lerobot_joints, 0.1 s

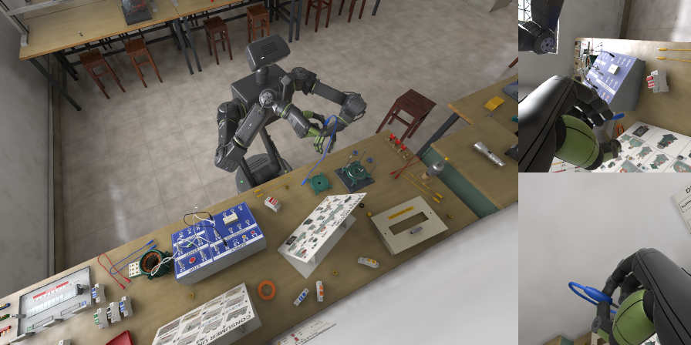R joints 100 32 -45 110 49 -87 128, 513 -64 1404, 55 80 -23, 83 -56 0, 0, tips 18 36 106, 19 56 107, 6 45 63, -10 43 56, -22 42 51. L joints 78 29 -44 97 103 -84 -71, 472 26 1147, 47 -35 -81, 59 81 -1, 26, tips 15 -26 125, 21 -67 125, 4 -67 125, -13 -67 122, -28 -69 109. Torso joints 414. Base. Camera 847 -539 2018, -44 26 -86, 56 83 -4
{"right_j1.pos": 99.6, "right_j2.pos": 31.8, "right_j3.pos": -44.8, "right_j4.pos": 109.6, "right_j5.pos": 49.0, "right_j6.pos": -87.0, "right_j7.pos": 128.0, "right_grip.pos": 0, "right_thumb_x.pos": 17.9, "right_thumb_y.pos": 35.7, "right_thumb_z.pos": 106.0, "right_index_x.pos": 18.7, "right_index_y.pos": 56.0, "right_index_z.pos": 107.4, "right_middle_x.pos": 6.4, "right_middle_y.pos": 44.7, "right_middle_z.pos": 63.1, "right_ring_x.pos": -9.9, "right_ring_y.pos": 42.6, "right_ring_z.pos": 56.0, "right_little_x.pos": -21.6, "right_little_y.pos": 41.7, "right_little_z.pos": 51.2, "left_j1.pos": 78.2, "left_j2.pos": 28.6, "left_j3.pos": -44.4, "left_j4.pos": 96.7, "left_j5.pos": 103.1, "left_j6.pos": -84.2, "left_j7.pos": -70.7, "left_grip.pos": 27, "left_thumb_x.pos": 15.0, "left_thumb_y.pos": -26.4, "left_thumb_z.pos": 124.6, "left_index_x.pos": 21.4, "left_index_y.pos": -67.2, "left_index_z.pos": 125.4, "left_middle_x.pos": 3.9, "left_middle_y.pos": -66.9, "left_middle_z.pos": 125.1, "left_ring_x.pos": -12.6, "left_ring_y.pos": -67.1, "left_ring_z.pos": 121.8, "left_little_x.pos": -27.5, "left_little_y.pos": -69.0, "left_little_z.pos": 109.2, "t1.pos": 413.7, "forward.pos": 0.0, "left.pos": 0.0, "turn_left.pos": 0.0}

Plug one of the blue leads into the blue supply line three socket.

{"right_j1.pos": 99.7, "right_j2.pos": 31.7, "right_j3.pos": -44.8, "right_j4.pos": 109.6, "right_j5.pos": 49.0, "right_j6.pos": -86.9, "right_j7.pos": 128.0, "right_grip.pos": 0, "right_thumb_x.pos": 19.5, "right_thumb_y.pos": 45.7, "right_thumb_z.pos": 101.6, "right_index_x.pos": 20.6, "right_index_y.pos": 46.2, "right_index_z.pos": 101.9, "right_middle_x.pos": 6.4, "right_middle_y.pos": 44.3, "right_middle_z.pos": 63.4, "right_ring_x.pos": -10.1, "right_ring_y.pos": 42.2, "right_ring_z.pos": 56.3, "right_little_x.pos": -21.0, "right_little_y.pos": 41.0, "right_little_z.pos": 51.9, "left_j1.pos": 78.2, "left_j2.pos": 28.6, "left_j3.pos": -44.4, "left_j4.pos": 96.6, "left_j5.pos": 103.1, "left_j6.pos": -84.2, "left_j7.pos": -70.8, "left_grip.pos": 27, "left_thumb_x.pos": 14.9, "left_thumb_y.pos": -25.8, "left_thumb_z.pos": 124.8, "left_index_x.pos": 21.4, "left_index_y.pos": -67.1, "left_index_z.pos": 125.4, "left_middle_x.pos": 4.2, "left_middle_y.pos": -66.3, "left_middle_z.pos": 125.3, "left_ring_x.pos": -12.6, "left_ring_y.pos": -67.2, "left_ring_z.pos": 121.8, "left_little_x.pos": -27.7, "left_little_y.pos": -68.3, "left_little_z.pos": 109.1, "t1.pos": 413.7, "forward.pos": -8.6, "left.pos": -57.2, "turn_left.pos": -1.5}
